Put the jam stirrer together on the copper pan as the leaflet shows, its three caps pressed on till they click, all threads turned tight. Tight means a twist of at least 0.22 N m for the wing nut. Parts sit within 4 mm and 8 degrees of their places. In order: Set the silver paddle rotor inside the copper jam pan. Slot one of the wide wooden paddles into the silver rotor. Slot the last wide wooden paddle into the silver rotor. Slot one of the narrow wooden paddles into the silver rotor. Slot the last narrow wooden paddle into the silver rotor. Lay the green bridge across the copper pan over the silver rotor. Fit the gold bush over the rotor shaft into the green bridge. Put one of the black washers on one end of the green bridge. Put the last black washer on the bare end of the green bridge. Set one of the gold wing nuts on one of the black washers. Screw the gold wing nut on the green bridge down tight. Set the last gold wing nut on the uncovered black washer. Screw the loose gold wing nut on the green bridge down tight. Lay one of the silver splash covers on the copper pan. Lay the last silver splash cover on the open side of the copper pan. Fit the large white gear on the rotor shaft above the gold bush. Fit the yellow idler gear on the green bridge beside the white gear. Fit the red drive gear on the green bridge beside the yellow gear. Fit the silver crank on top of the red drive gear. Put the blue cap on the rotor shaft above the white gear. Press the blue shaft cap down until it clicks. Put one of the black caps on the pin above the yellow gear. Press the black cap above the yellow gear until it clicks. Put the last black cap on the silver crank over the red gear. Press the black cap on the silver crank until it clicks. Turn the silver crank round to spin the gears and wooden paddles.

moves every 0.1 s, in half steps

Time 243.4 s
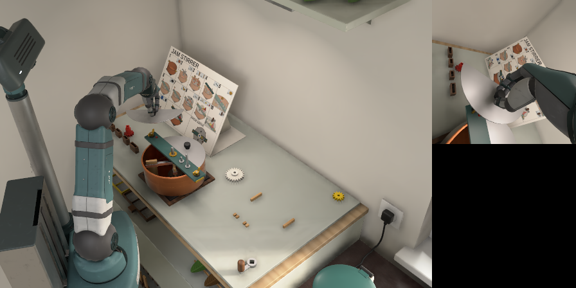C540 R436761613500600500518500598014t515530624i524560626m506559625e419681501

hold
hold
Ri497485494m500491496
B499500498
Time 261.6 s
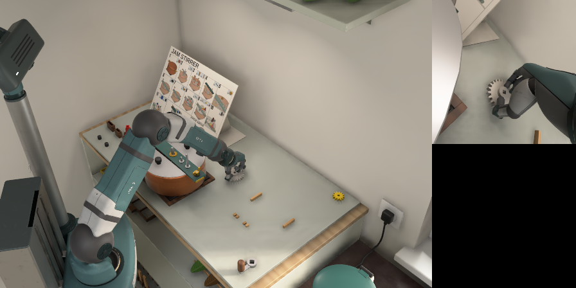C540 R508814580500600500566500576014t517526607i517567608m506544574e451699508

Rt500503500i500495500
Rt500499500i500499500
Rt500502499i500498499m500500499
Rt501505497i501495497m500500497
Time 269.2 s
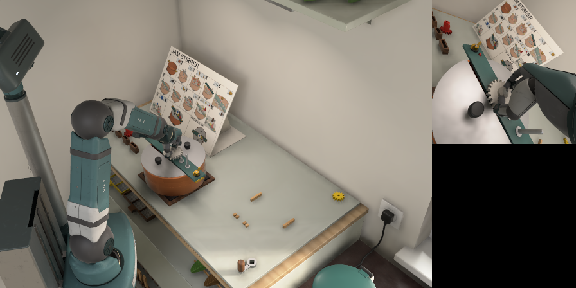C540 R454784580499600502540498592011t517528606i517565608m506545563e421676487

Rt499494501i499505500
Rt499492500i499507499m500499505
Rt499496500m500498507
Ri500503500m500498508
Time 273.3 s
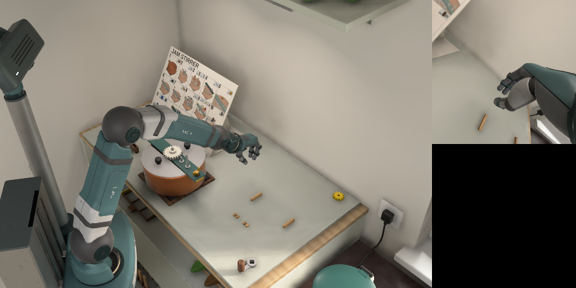C540 R522777559513598512576482562016t515531624i524561625m506563625e439680485

R602528466504516493500t500505499i500497499m500497499
R602528466505516491500t501513496i499494498m500495498
R602528466505514491500t499494503i501505502m501504503
R600528465504514493500m500503502
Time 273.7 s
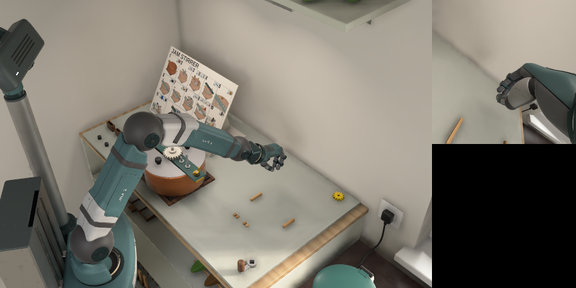C540 R543782553519597513581477553005t516538623i523558624m506559624e450687487

R599528467504514493500m500504502
R599528467504512493500
R599528467502512492500
R599528467502512492500
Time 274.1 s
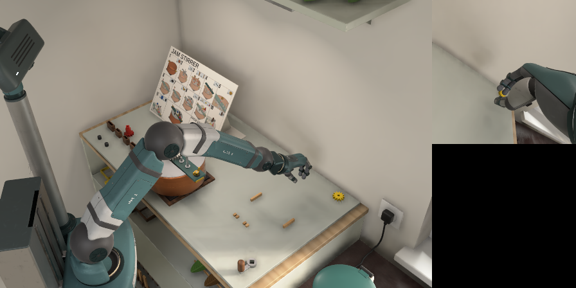C540 R563788547524596513585472545014t515532625i524561626m506562626e462696489

R600528469504512493500
R600528478505510491500
R599530489503508490500
R589530507502504492500
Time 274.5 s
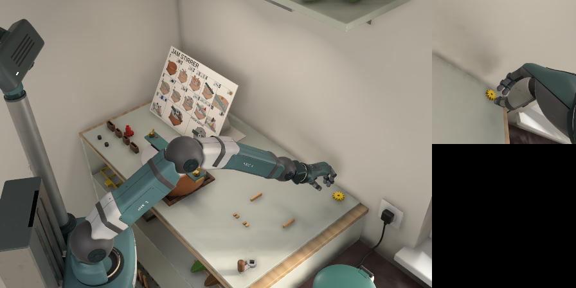C540 R584794543530594514586467539014t515532625i524561626m506562626e474709489

R578528519502502492500
R567526527502500492500
R557522528504500493500
R535514519
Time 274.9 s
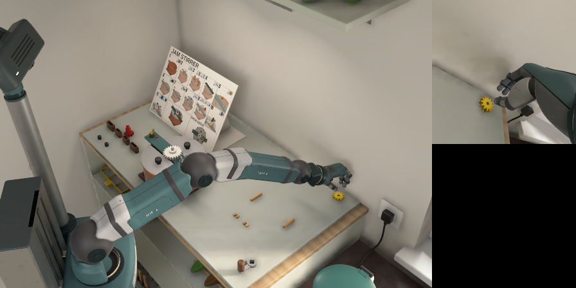C540 R597799548533593515585463538014t515532625i524561626m506562626e482725492

hold
R501498503
hold
hold
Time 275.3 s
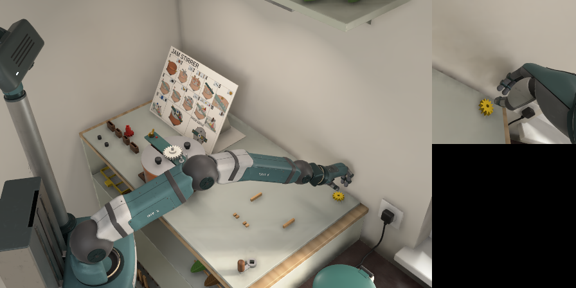C540 R598799549534593516585463538014t515532625i524561626m506562626e483728493

hold
hold
R507516504
R513532509
R513540509
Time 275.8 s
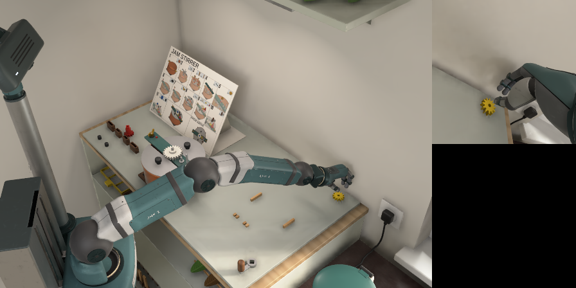C540 R599802550534593516585463538014t515532625i524561626m506562626e484732493

R511534506
R505526503
R500520500
R492510498
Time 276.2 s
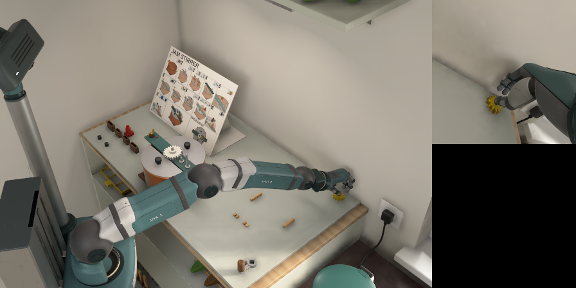C540 R600808551534593516584462538012t515534624i524561626m506562626e485737494

R484510496
R473508495500498500500t500495501
R464506492
R457506491t500492501
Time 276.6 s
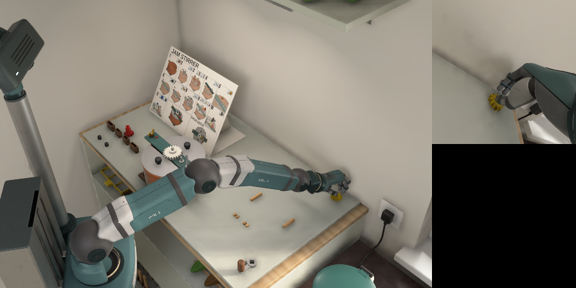C540 R597808550535592516584462538009t515537623i524561626m506562626e483731494

R457504491499498502500
R457506491t500491502
R461506493499498502500t501491502
R473506495t501490502
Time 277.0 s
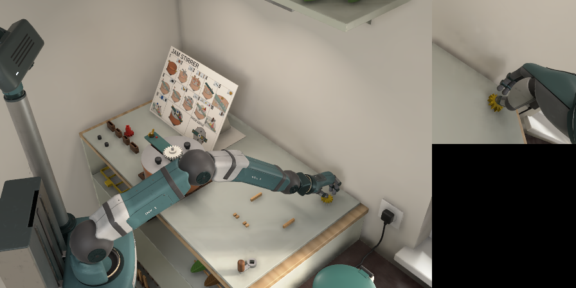C540 R588808548534592516584462539011t515535623i524561626m506562626e480723493

R488506498
Rt500490502
Rt500490502
hold
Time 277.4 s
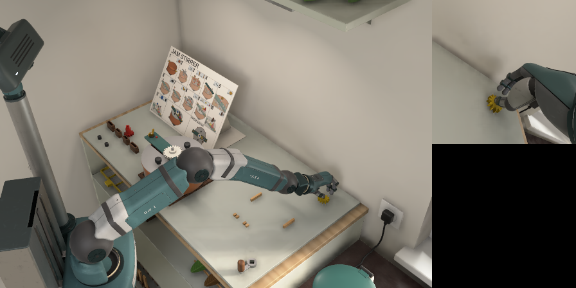C540 R586808548534593516584462540014t516533624i524561626m506562626e480721493

hold
hold
Rt499491503
R499504497498500504500t499483502i500508500m500508500
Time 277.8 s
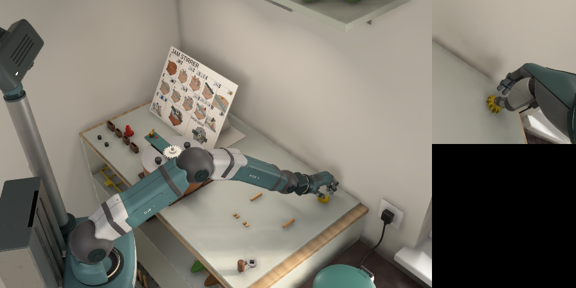C540 R586808548534593516584462540014t516532624i524561626m506562626e480721493

R498484495494500511500t499468500i500520500m500519500
R498466492489500521500t499465498m500518500
R496470491487500529500t500470497
R495484488484502535500t500499499
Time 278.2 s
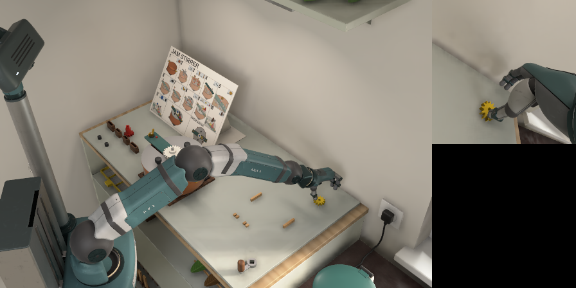C540 R585803547522597510588476542065t515500624i524580626m506580626e479719492

R495496488483502536500t501511501
R497498489485500533500t501514501
R497498494491500520500t500509500
R497500496495500509500
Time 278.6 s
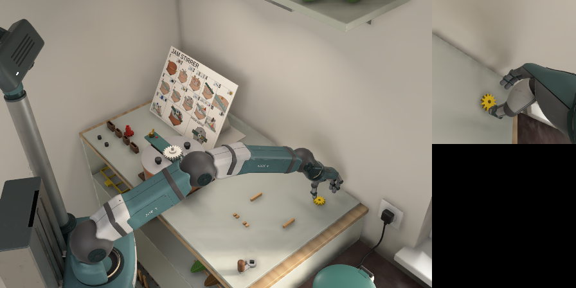C540 R583803544501600500591499542055t516511624i524581626m506581626e482725493

R498500499499500502500
hold
R498504499
R487526500
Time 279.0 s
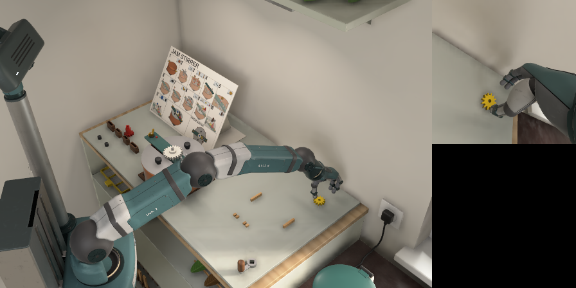C540 R583803544500600500591500542054t515512624i524581626m506581626e482725493

R479546500500498500500
R484546501
R494532499
hold
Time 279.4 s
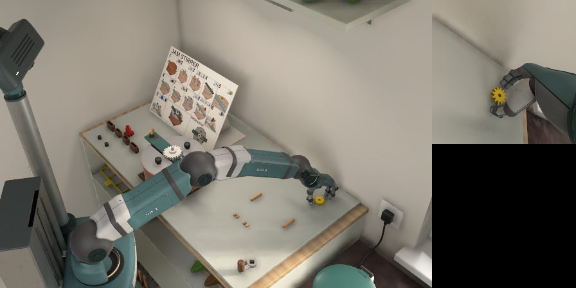C540 R580811544500600500590500543054t515512624i524581626m506581626e482726494

R500504500
R500502500
Rm500501500
Rt500504500i500495500m500495500
hold
Rt500505500
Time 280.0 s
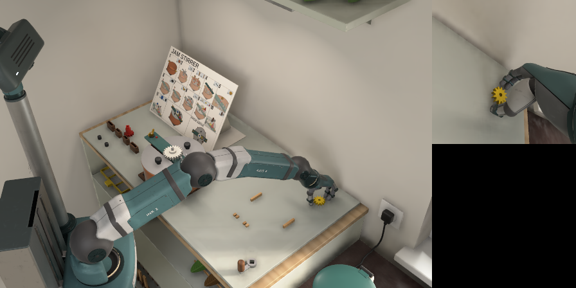C540 R580811544500600500590500543049t515514624i524579626m506578625e482726494

Rt500504500i500494500m500495500
Rt500504500m500495500
Rt500504500i500494500m500495500
Rt500504500i500493500m500495500
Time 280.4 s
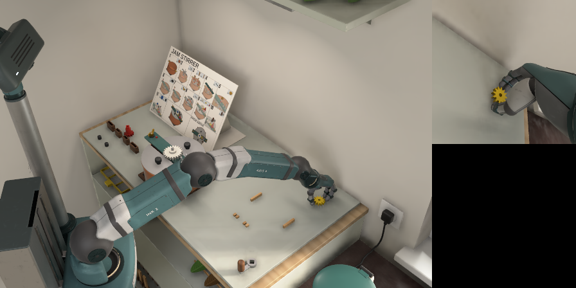C540 R580811544500600500590500543040t515518624i524575626m506572625e482726494

Rt500504500i500493499m500495500
Rt500504500i499492499m500495500
Rt500499500i499493500m500500499
Rt500503500i499498500m500498499
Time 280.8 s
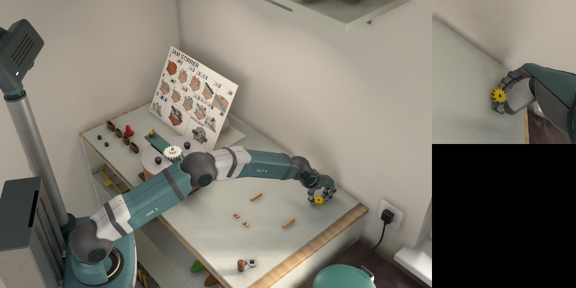C540 R580811544500600500590500543034t516520624i524569625m506569626e482726494

Rt500508499i499497499m500496499
Rt501514497i499496498m500494498
Ri499495498
R495496502t501514498i500494499m500494499
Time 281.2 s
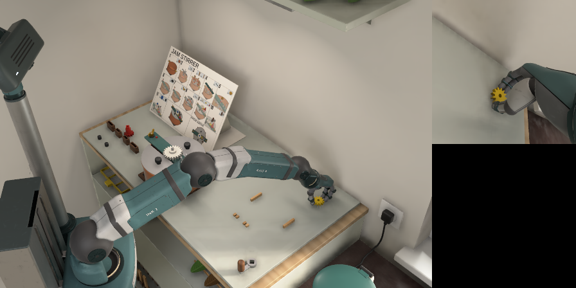C540 R580811544500600500590500543032t515521624i524569625m506568625e482726494

R468472508500496500500
R437448516500494500500m500494499
R411440523500490500500t500512498m500494498
R397450527500488500500
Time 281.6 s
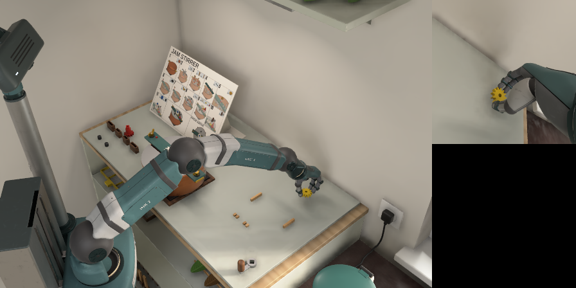C540 R567802548500600500588500547031t515522625i525569626m506568626e475713494

R394458530500488500500
R392460529500488500500
R391460530499486502500t502512497i498492498
R391460530499486502500
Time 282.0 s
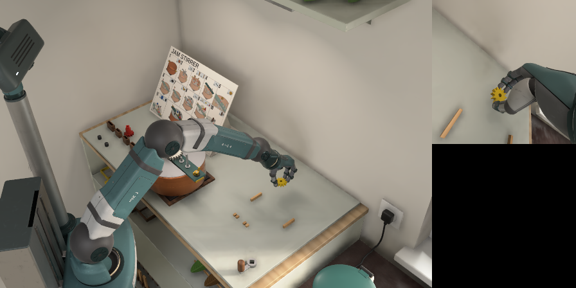C540 R545794553501600500583499555031t515522624i525569626m506567625e461697493

R393458531499486502500
R391458530499484502500
R391460530499484502500
R392460533499484502500
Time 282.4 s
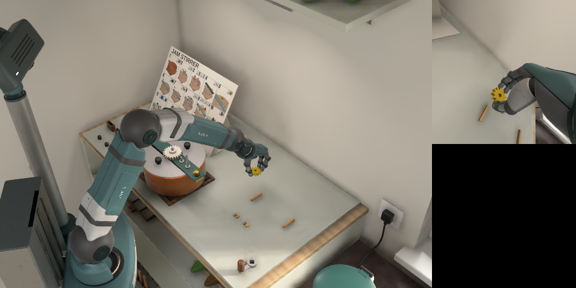C540 R523786558501600500577499564031t515522624i524569626m506567625e448687490

R392458533499482502500
R390458532500482500500
R390458532500480500500
R390460532499480502500
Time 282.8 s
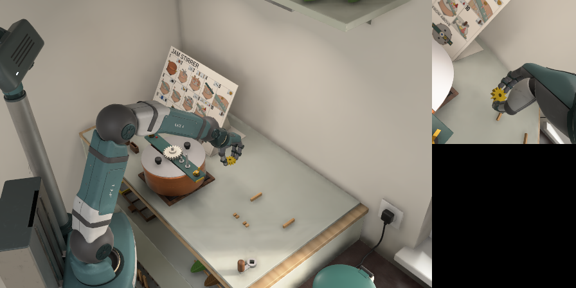C540 R502777564501600500567499574031t515522624i524569626m506567625e435679486

R390458532499480502500
R390460532499480502500
R389460534499478502500
R387462533499476502500
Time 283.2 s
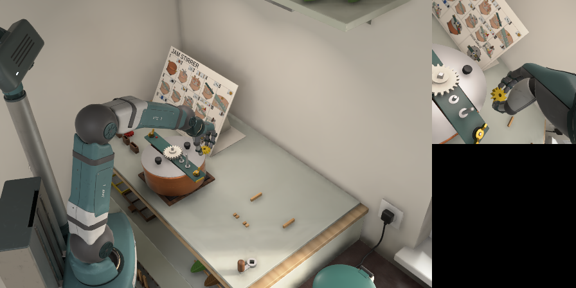C540 R480770570501600500556500583031t515522624i524569626m506567625e424675481

R386466535500476500500
R385468534502476501500
R383474533499476502500
R393478531499476502500
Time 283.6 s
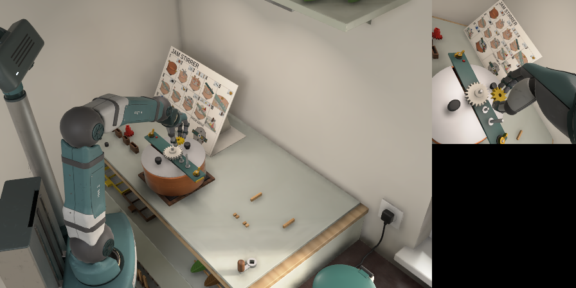C540 R458764576501600500540500591031t515522624i524569626m506567625e417673476

R430486522
R469494511502494501500t503512498m500496499
hold
hold
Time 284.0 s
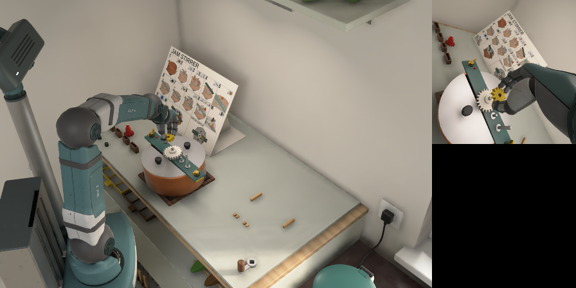C540 R452763578500600500536499593031t516522624i524569626m506566625e415673475

hold
hold
B500500497
B500500489
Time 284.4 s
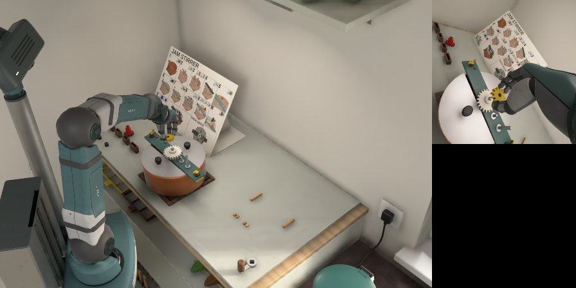C540 R452763577500600500537499593031t516522624i524569626m506566625e416673475

B499500477
B498500464
R503500499t500512498m500497499 B498500453
B498500444
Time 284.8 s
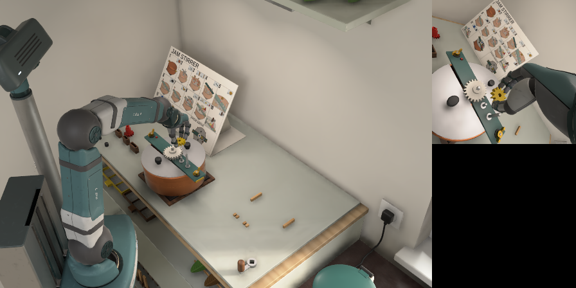C540 R464763571501600500546499589031t516522624i524569626m506566625e417673473

B498500436
R501498498 B497500428
B497500422
B497500419
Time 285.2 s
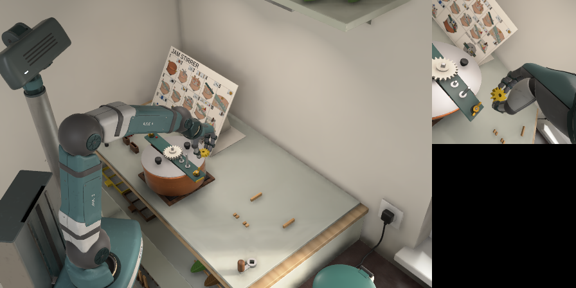C540 R485762553501600500564499577031t515522624i524569626m506566625e418673468

R501500498 B497500417
B497500417
B497500418
R500500500500500500500 B497500421
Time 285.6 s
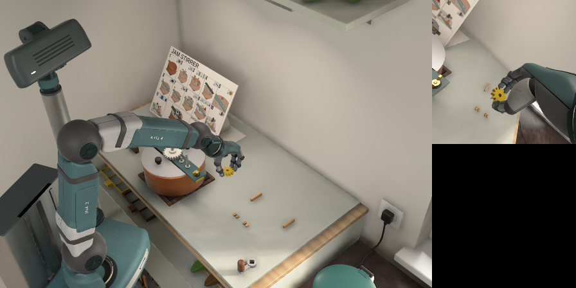C540 R504762530501600500580499560031t515522624i524569626m506566625e419673462

B497500426
B497500433
B498500441
B498500451
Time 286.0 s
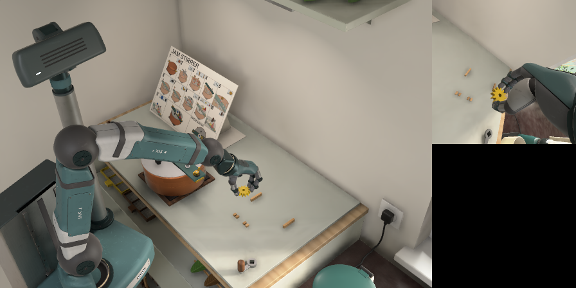C540 R514763508501600500590499544031t515522624i524569626m506566625e418673457

R500500500 B499500461
B499500473
B499500484
R499500502 B498500494
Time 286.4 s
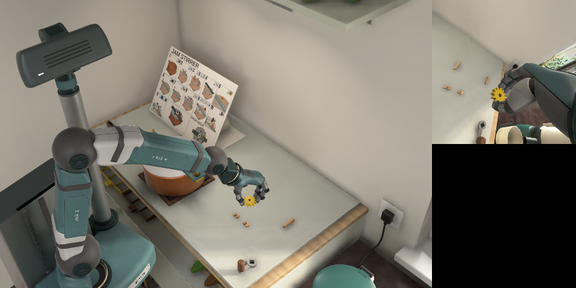C540 R517763500501600500593500538031t515522624i524569626m506566625e418673455

B492500494
B483500489
B472501481
B463501474
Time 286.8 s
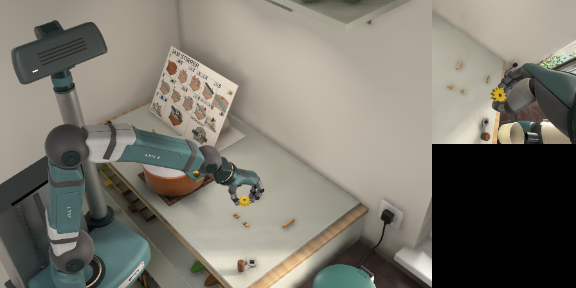C540 R513763500500600500594500534031t515522624i524569626m506566625e413673458

R498498499 B454501468
B446502464
B439502458
R498500499 B434503456
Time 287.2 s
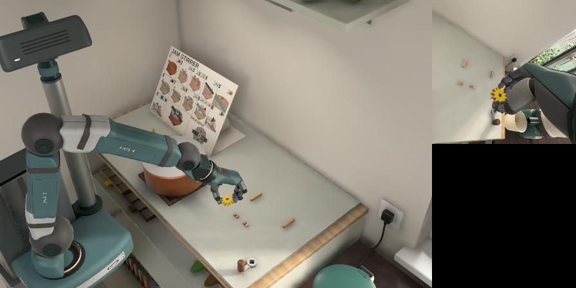C540 R499762502501600500597499524031t515522624i524569626m506566625e397673470

B430503453
B428503451
B427503451
B427504451
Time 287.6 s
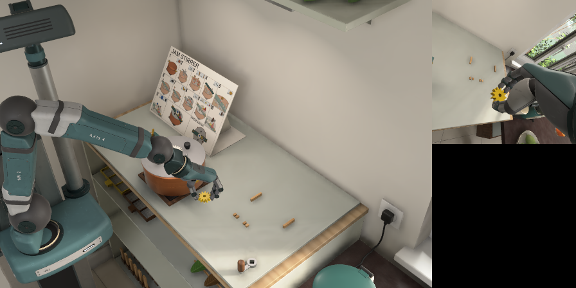C540 R482763506501600500599499510031t515522624i524569626m506566625e376673488

B429503452
B432503455
B437503458
B443503461
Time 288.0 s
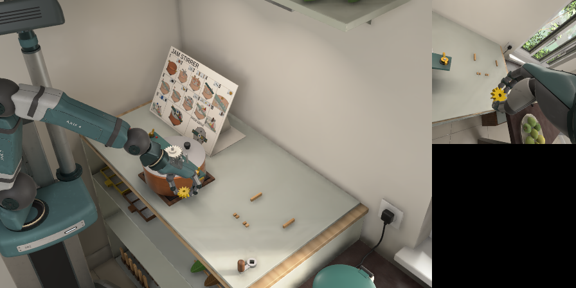C540 R467763511501600500600499497031t515522624i524569626m506566625e359673509

B450502468
R503500499 B458502474
B467501479
B477501485
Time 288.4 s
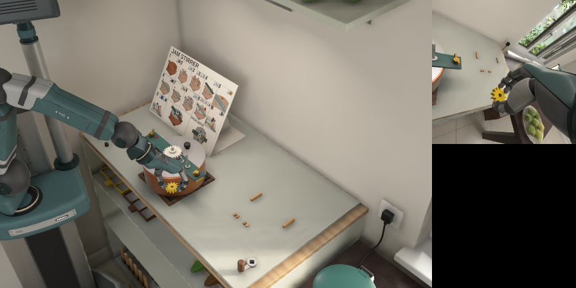C540 R459762516501600500600499490031t515522624i524569626m506566625e350673523

R501500498 B487501492
B495501498
B500501506
B501501514
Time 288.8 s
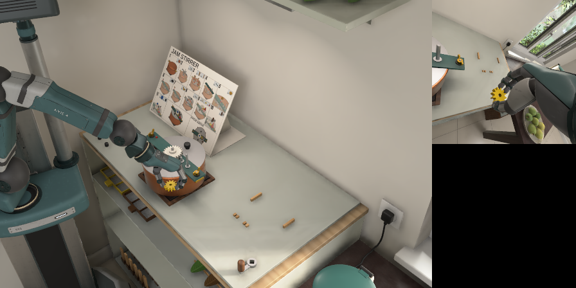C540 R458762519501600500600499490031t515522624i524569626m506566625e349673526

B500501523
R499500502 B500501532
B500501541
R501500503 B500501548
